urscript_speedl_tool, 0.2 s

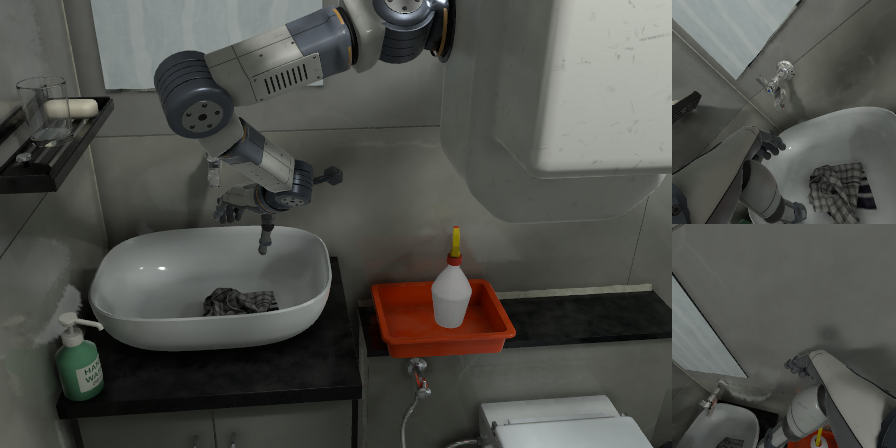R 264 126 1245, -74 66 -9, -7 6 100, 96, tips 15 -12 123, 21 106 124, 4 106 125, -13 107 122, -28 104 102. L -160 555 1049, -23 95 22, 59 32 -74, 78, tips 15 0 124, 21 -93 125, 4 -94 126, -13 -93 122, -28 -94 107. Camera 1544, 0 46 89, 100 0 0

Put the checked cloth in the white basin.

speedl(in_tool([0.000, 0.000, 0.000, 0.00, 0.00, 0.00]), a=5) # right
rq_move(0) # right
set_thumb([0.000, 0.000, 0.000]) # right
set_index([0.000, 0.000, 0.000]) # right
set_middle([0.000, 0.000, 0.000]) # right
set_ring([0.000, 0.000, 0.000]) # right
set_little([0.000, 0.000, 0.000]) # right
speedl(in_tool([-0.001, 0.006, -0.007, 0.00, 0.00, 0.00]), a=5) # left
rq_move(45) # left
set_thumb([0.000, 0.000, 0.000]) # left
set_index([0.000, 0.000, 0.000]) # left
set_middle([0.000, 0.000, 0.000]) # left
set_ring([0.000, 0.000, 0.000]) # left
set_little([0.000, 0.000, 0.000]) # left
